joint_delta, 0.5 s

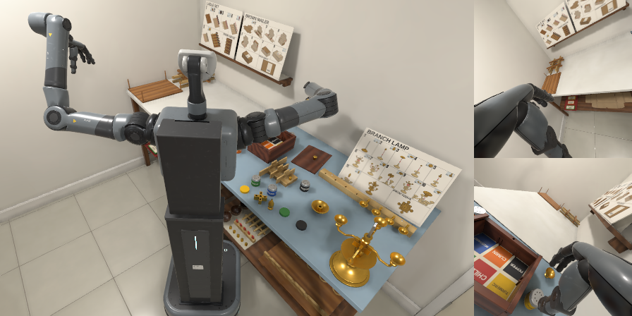R joints 79 95 -95 81 144 -47 -62, 574 -485 167, 5 2 -100, 74 67 6, 60, tips 17 8 123, 27 85 125, 6 85 125, -13 40 66. L joints 2 88 53 94 97 -107 -4, 399 549 496, 1 0 -100, -98 20 -1, 96, tips 17 13 122, 29 -106 123, 6 -107 125, -18 -107 121. Torso joints 635. Base. Camera -774 -118 966, 77 -3 -63, 0 -100 5

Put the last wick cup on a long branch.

R536325391399375677825501t500501501i500500500m500500500r500500500 L500501500498500499499500t500500500 T499 B500500500
